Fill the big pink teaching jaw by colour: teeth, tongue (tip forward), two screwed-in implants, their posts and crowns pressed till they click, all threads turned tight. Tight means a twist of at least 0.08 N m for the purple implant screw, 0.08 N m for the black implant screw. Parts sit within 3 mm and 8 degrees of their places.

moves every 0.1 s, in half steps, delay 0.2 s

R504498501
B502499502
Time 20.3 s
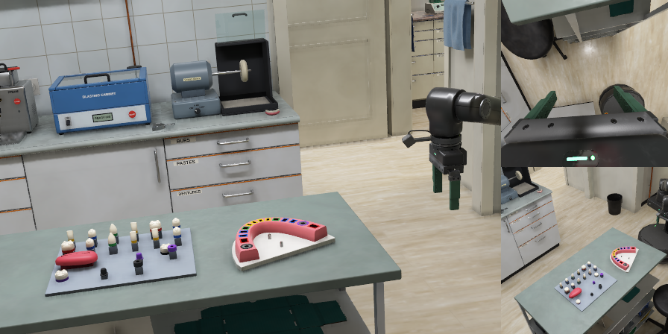C517 R602650626500600500495500600110e678605677

B507496506
R501498502 B514492512
B521488519
B528485525
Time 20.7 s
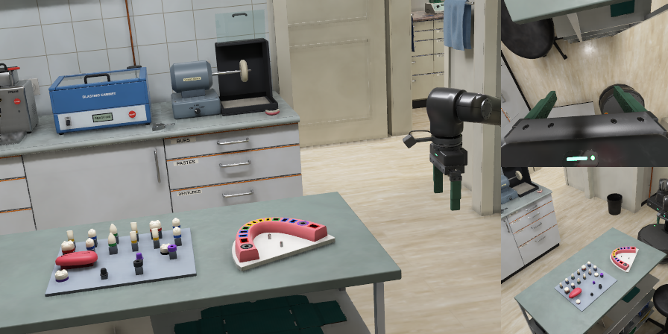C517 R601650625500600500493500600110e677605677

B535482530
B541479534
B546476539
B550474544
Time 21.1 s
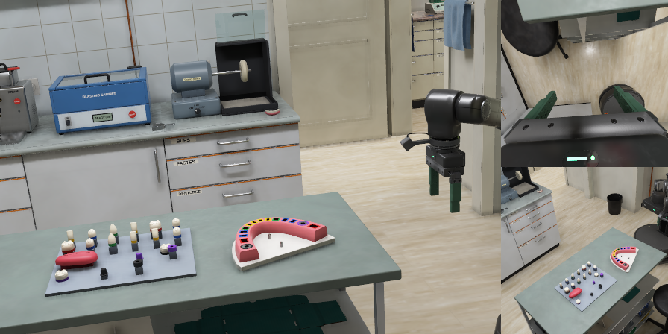C517 R598650620500600500484500599110e669605679

B554473547
R501498502 B557471549
B560470552
B562469554
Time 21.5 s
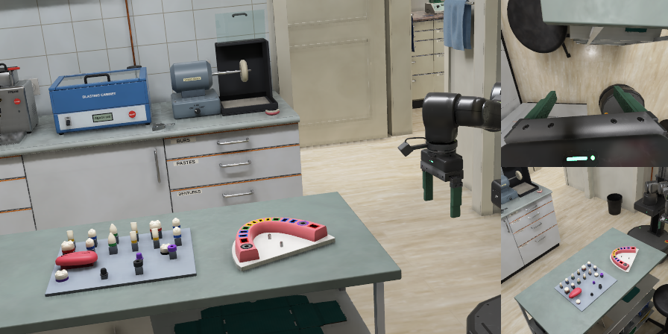C517 R595650612500600500470500595110e656605680

B563469554
B562469554
B561469553
B560470552
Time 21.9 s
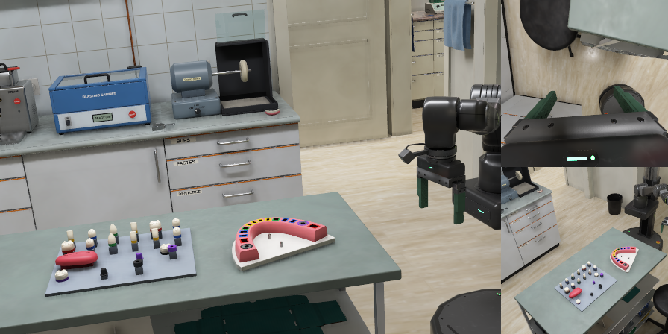C517 R592650601500600500455500589110e642605679

B557471549
B554473547
B550474543
B545477539
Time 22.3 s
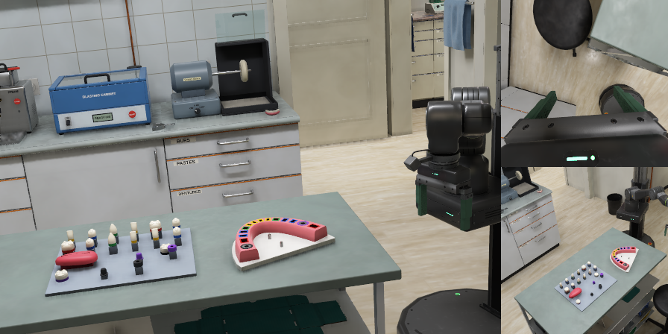C517 R592650592500600500442500581110e629605676

B540479535
B534482530
B527485524
B521489518
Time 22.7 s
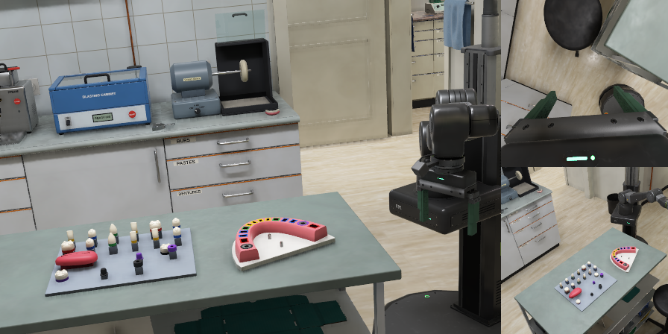C517 R592650585500600500433500574110e620605673

B514492512
B507496506
B502498503
B501495504
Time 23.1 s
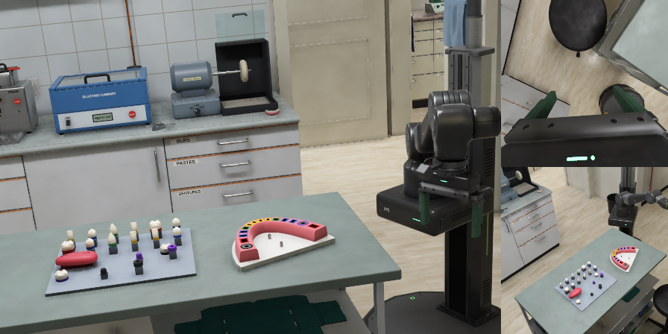C517 R592650582500600500430500572110e616605671

B503490507
B506485511
B509480515
B511474519
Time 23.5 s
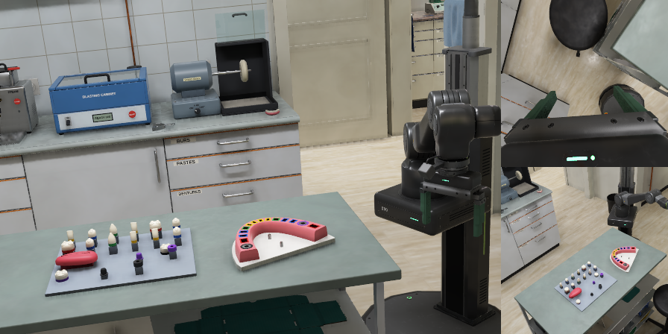C517 R593649584500600500429500570110e615605673

B512470523
B513466526
B515462529
B517458532
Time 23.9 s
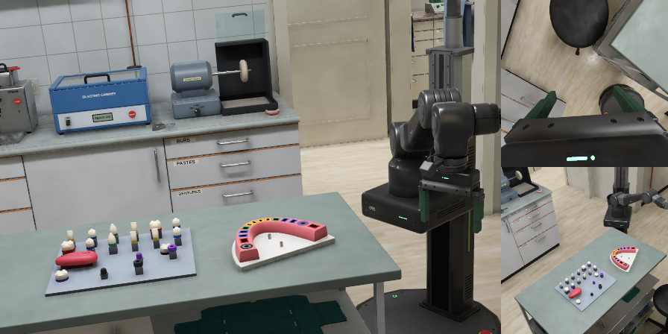C517 R595650589500600500424500565110e610605679

B519454535
B521450537
B522447540
B523444542
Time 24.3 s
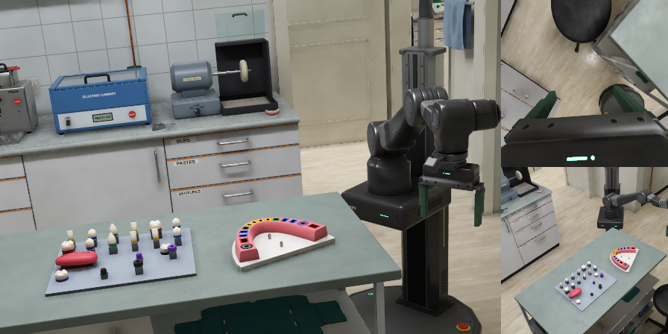C517 R596650597500600500418500557110e602605688

B524442544
B526440546
B527438548
B527436549
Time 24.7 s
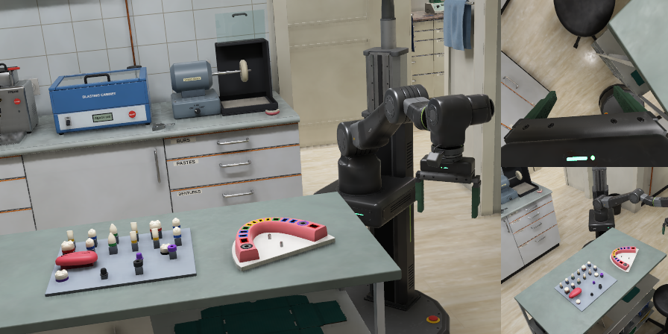C517 R597649607500600500411500545110e591605699

B528434550
B529433551
B529433551
B529433551
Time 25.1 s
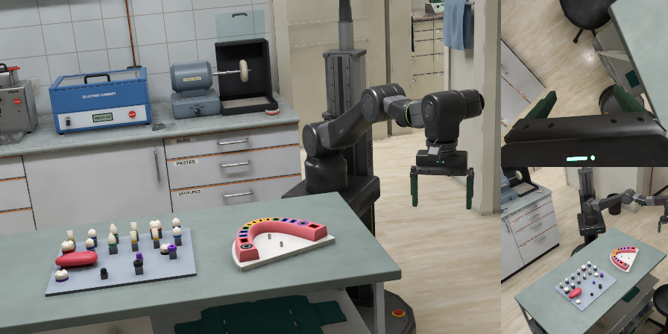C517 R596649619500600500405500531110e576605708

B529433551
B528433551
B528434550
B527436549
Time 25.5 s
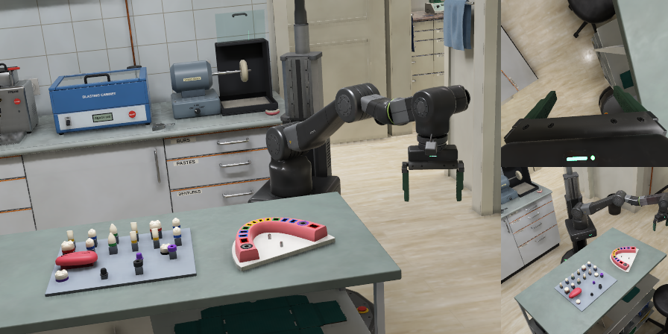C517 R593650631500600500401500515110e559605716

B527438548
B526439547
B525441545
B523444542
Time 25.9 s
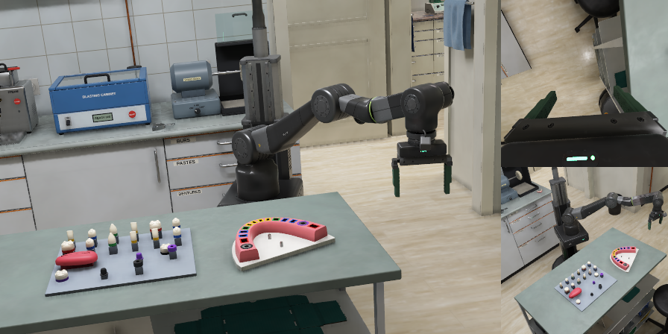C517 R590650641500600500400500500110e543605720

B522447540
B521450538
B519453536
B517457532
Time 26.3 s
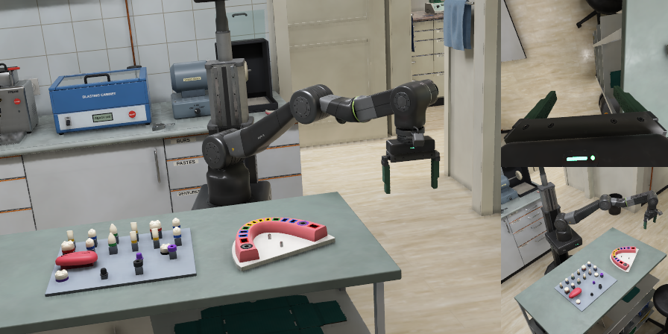C517 R585650650500600500401500488110e529605722

B516461529
B514466526
B512470523
B510475520
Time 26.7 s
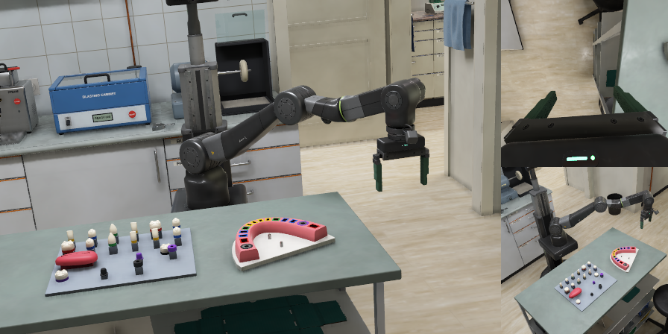C517 R581650655500600500402500479110e518605723

B508479516
B506484512
B504489508
B502494504
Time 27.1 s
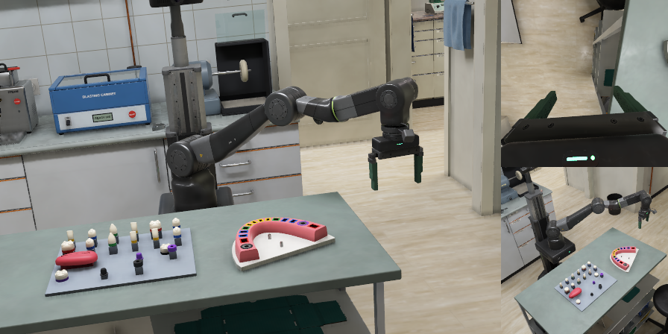C517 R578650658500600500403500474110e512605722

hold
hold
hold
R487486502500504500460
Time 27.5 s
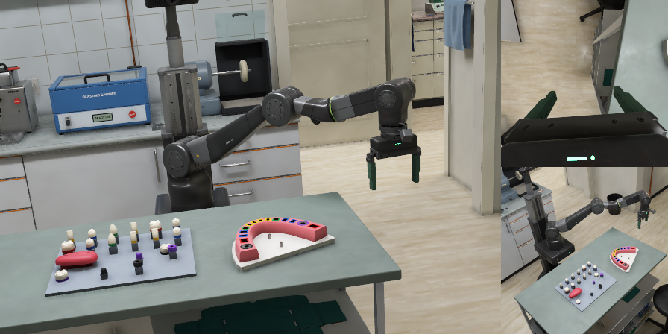C517 R578650659500600500404500473110e511605722

R473474500500510500460
R446472498500520500460
R421480499500528500500
R402486498498530499460
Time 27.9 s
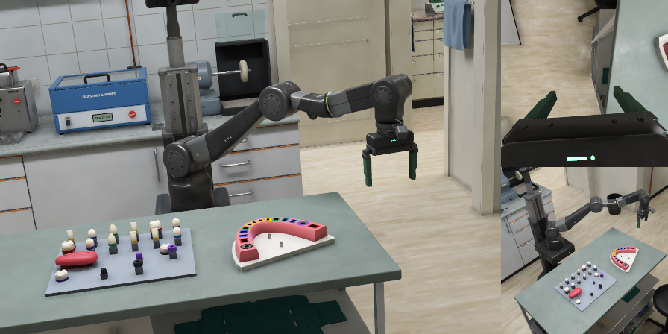C517 R572646659500600500402500481107e506596724

R394492497500530500460
R392496497500532500500
R392498497500532500500
R392498499500532500500
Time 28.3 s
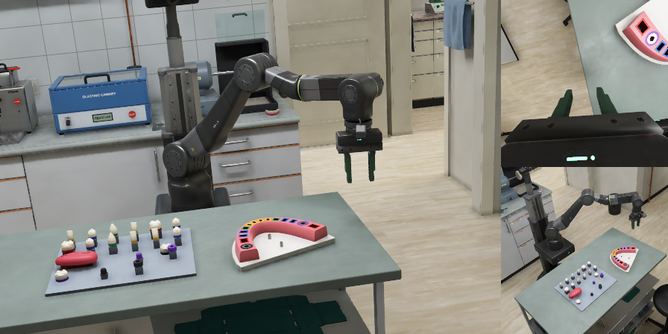C517 R550645657500600500400500505045e490576728

R390498498500532500500
R390496496500532500500
R392496497499532502500
R392498497499532502500
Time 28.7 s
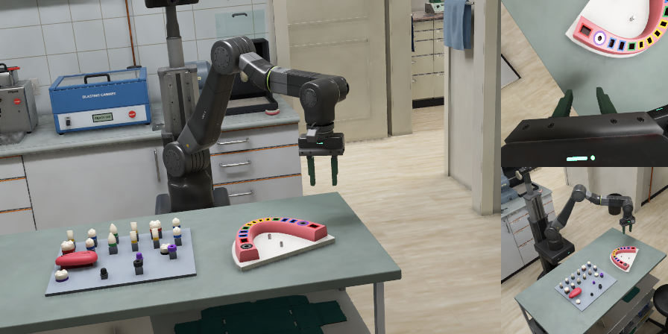C517 R526644656501600500404501529045e475565731

R392498497500532500500
R390498496500532500500
R392498499500532500500
R392498499500532500500
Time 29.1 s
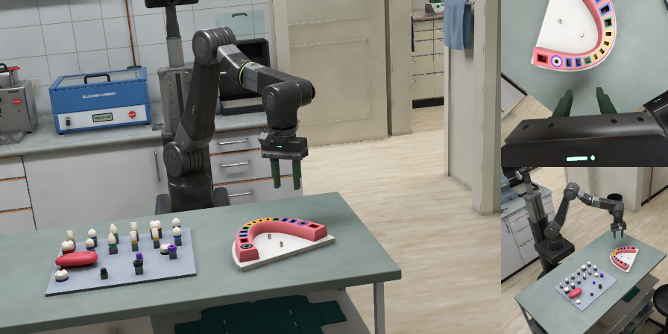C517 R502645655500600500415501552045e462558734

R392496497501532502500
R392498497501532502500
R392498497500532500500
R392498497500530500500
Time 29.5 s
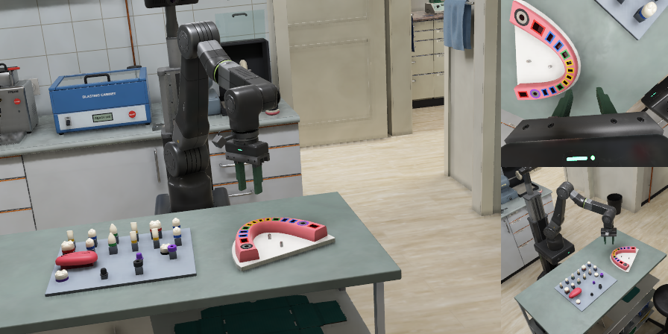C517 R479644654500600500430500572045e452554737

R392498497499530502500
R392498497499532502500
R392498497499532502500
R392500497500532500500
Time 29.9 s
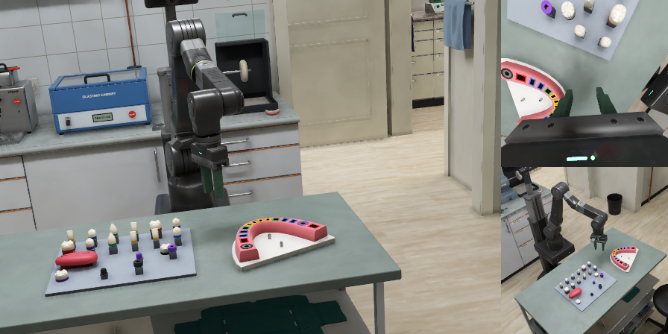C517 R455644653500600500449500586045e443552739

R396500498500532500500
R404502498499532502500
R417506498499530502500
R435512499499524502500
